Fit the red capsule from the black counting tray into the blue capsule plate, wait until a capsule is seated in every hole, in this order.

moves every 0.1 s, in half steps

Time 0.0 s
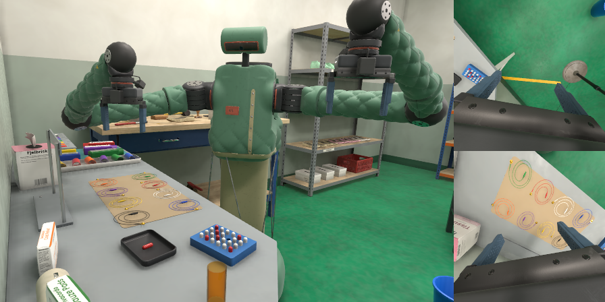C512 R420533467500600500599500484110e341530551 L575511417500600500599500485110e664508489

R501498502 L501498502500500500460
R513486500e507486483 L487502498499498503460e488498491
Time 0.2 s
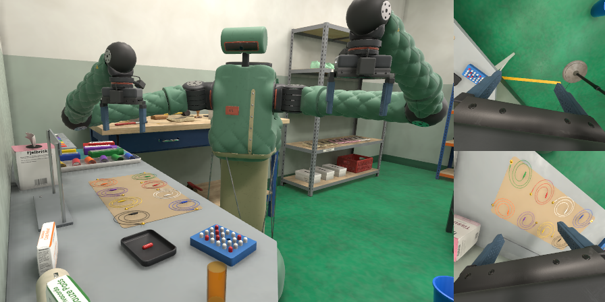C512 R420533467500600500599500484110e341530551 L575511417500600500599500485098e664508489

R532470495500502500460e507456472 L466510493498494505460e485488488
R555452483500506500460e516428450 L442520486498488511460e481472481
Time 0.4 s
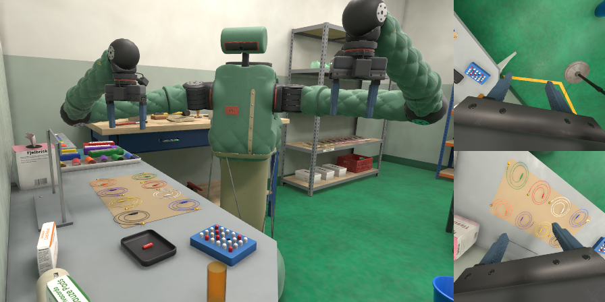C512 R424529467500600500599500483079e342525549 L570513416498600499599502487059e664507489

R574442470500510500460e527410433 L423530480497482516460e477462483
R587440452500512500460e538398421 L411534476497476520471e471472478
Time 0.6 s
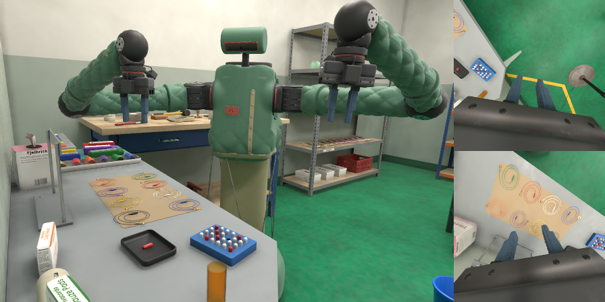C512 R432523463500600501598500480040e344516543 L562516413492600498600508494020e662503488

R585450440500514500476e547396422 L411532476495474523500e464500475
R578464426499518498500e554398426 L414532477496472525500
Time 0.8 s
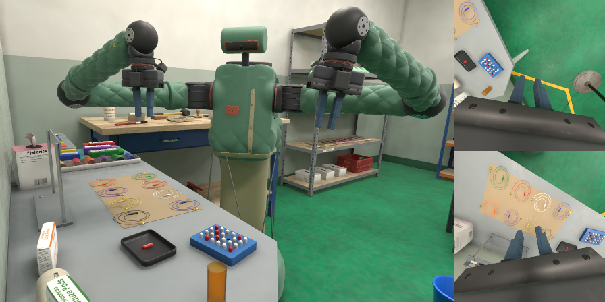C512 R440519456500600501597501474026e348505536 L553520410485599496599515504019e660501486

R574476415497520499500e563394427 L414532477494472525500
R564490405497520499500e568424427 L416530479494472525500e460550476
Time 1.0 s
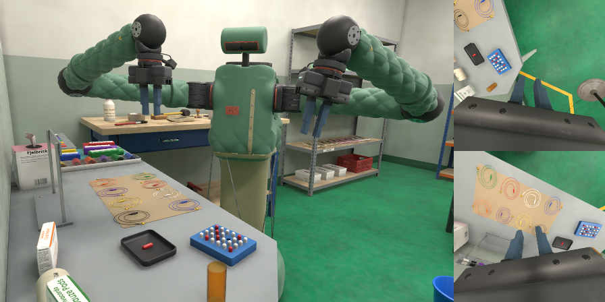C512 R448517447500600501595501468026e354494529 L544524408477597492596524513019e657505483

R556502400497520499500e572464422 L421526479494472525500e464552475
R546518397497520499500e572502422 L421526481494472525500
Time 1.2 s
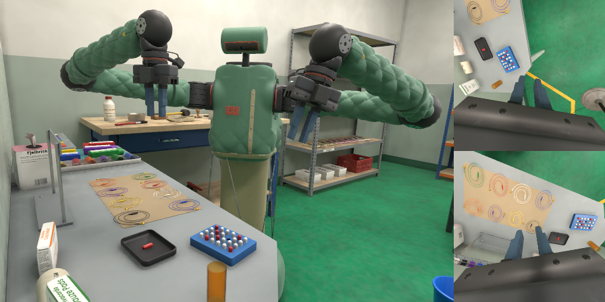C512 R453518436500600500592500461026e361488523 L537527405470595488592532522019e654509481

R539530395498522501500e575514423 L421526479494472525500
R532540398500522500500e574522427 L422524478493472524500
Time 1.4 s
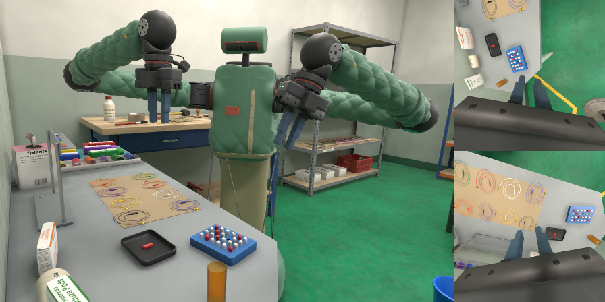C512 R457521425499600501589501454026e368488515 L529530403463592483587540530019e651513480

R524546400497520499500e569526436 L425524480495472523500
R520554400497518499500e571532437 L423522480494472525500
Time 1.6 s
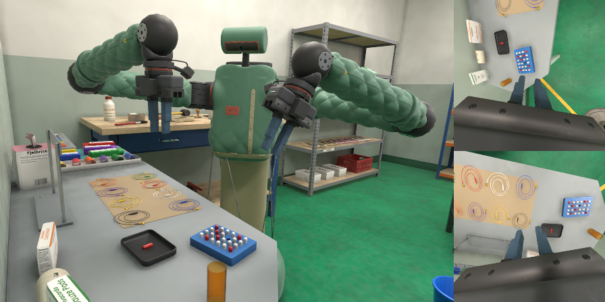C512 R460526415500600501585500448026e374490509 L521532400458588478580547538019e648516478

R513560404498518501500e571538441 L423526480494474525500
R510570407498518501500e570540446 L422526477493474524500
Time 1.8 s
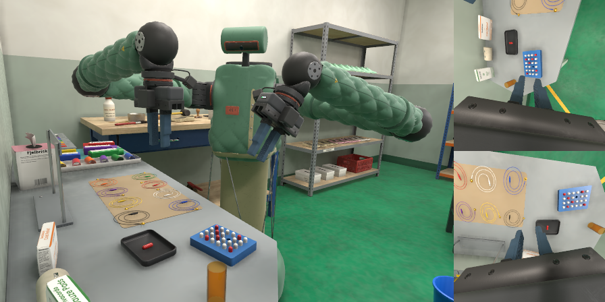C512 R461533405500600501582501442026e381492504 L513535398453584472571555544019e645519477

R503574412498518501500e571540448 L422526477495474523500
R499580418497516499500e569548450 L429522480496478518500
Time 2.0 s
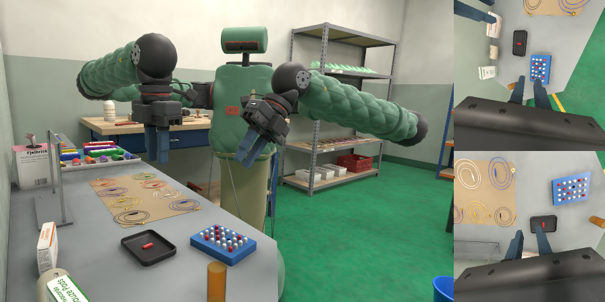C512 R462540396500600501578501437026e387495500 L506538395450580466563560549019e641523475

R496586421497516499500e569550455 L440518485496482514500
R493592431497514499500 L454514489497490510500
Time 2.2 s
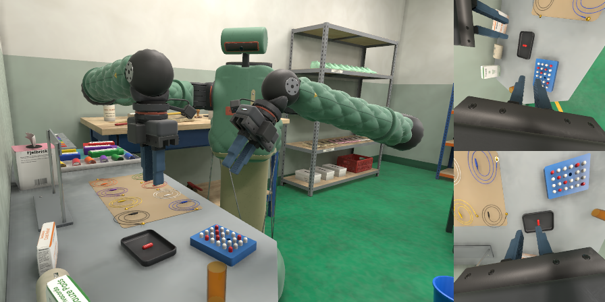C512 R462549387500600501574500433026e393499496 L500541393449577463558563552019e637526474

R490594440498512501500e563570463 L461510492e474520492
R486590454498508501500 L477506495e469512490
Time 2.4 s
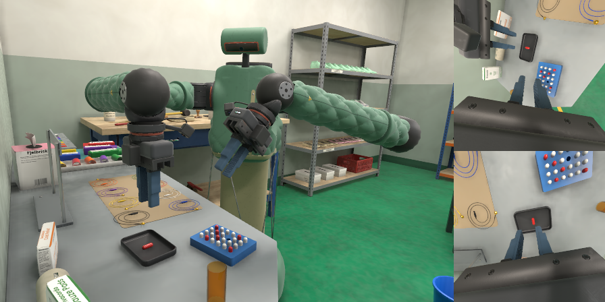C512 R461559381500600501572501430026e397504493 L497542392448576462557564552019e634527473

R486586467
R486568479498502501500
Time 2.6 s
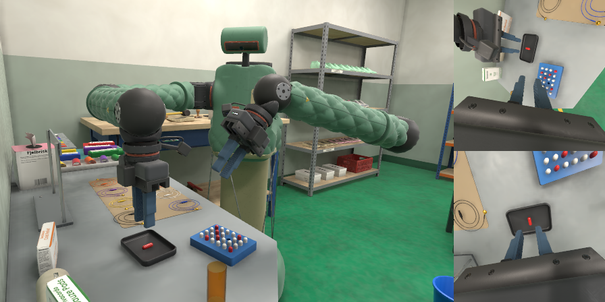C512 R460567378500600500571500430026e400509492 L496542392448576462557564552019e633527472

R487554488
R492532494 L499496503
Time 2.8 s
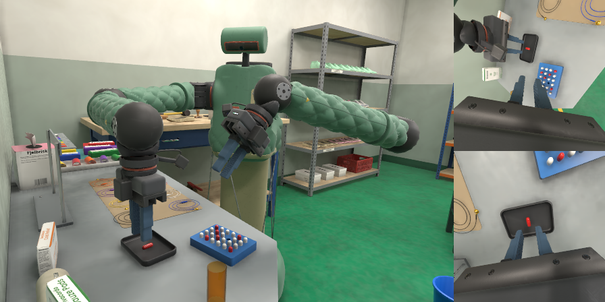C512 R458572377499600500571501429026e402512491 L496542392448576462557564551019e633527472

R496512499499500498500
hold
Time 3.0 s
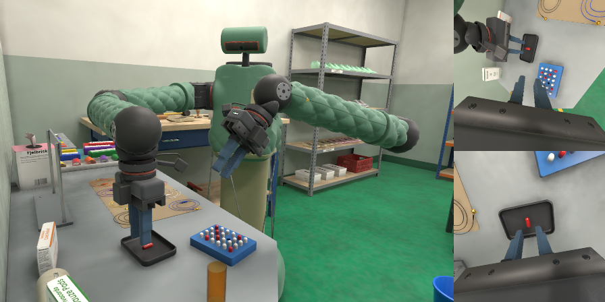C512 R458573376500600500571500429026e402513491 L496542392448576462557564551019e633527472

hold
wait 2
L497496503
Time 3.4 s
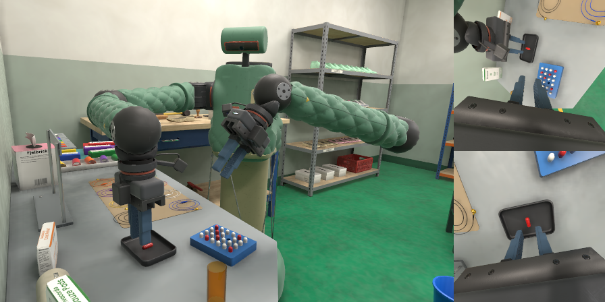C512 R458573376500600500571500429026e402513491 L496542392448576462557564551019e633527472

R499494504 L498494505
L498494505
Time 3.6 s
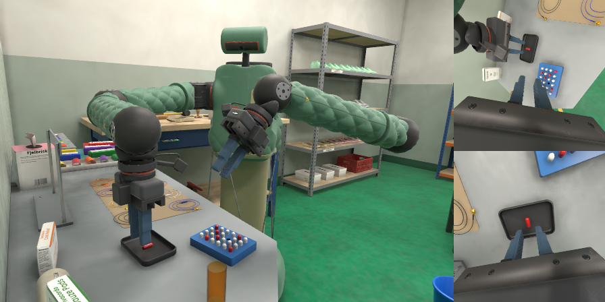C512 R458573376500600500571500429026e402513491 L496542392448576462557564551019e633527472

hold
hold
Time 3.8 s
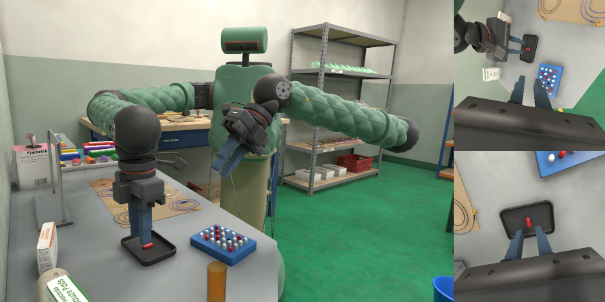C512 R458573377500600500571500429026e402513491 L496542392448576462557564551019e633527472

R499500503
R499508504500502500500
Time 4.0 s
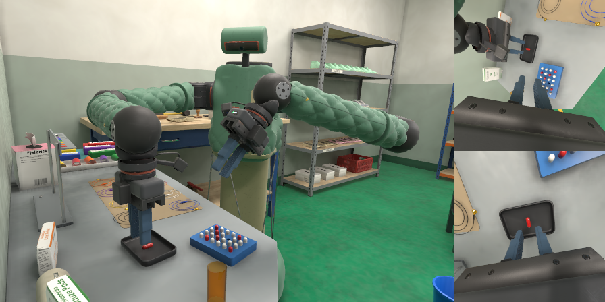C512 R458573377500600500571500429026e402513491 L496542392448576462557564551019e633527472

R501518504500504500500 L499496503
R501520502
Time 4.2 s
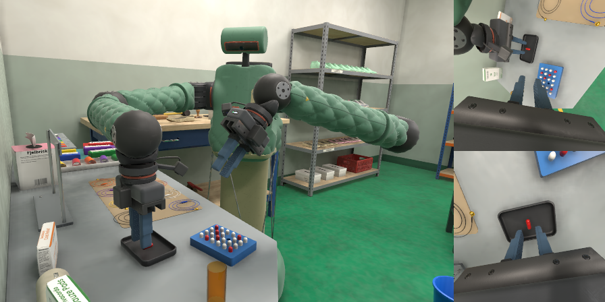C512 R459576377500600500569500428026e402515491 L496542392448576462557564551019e633527472

R501518502
R499512503
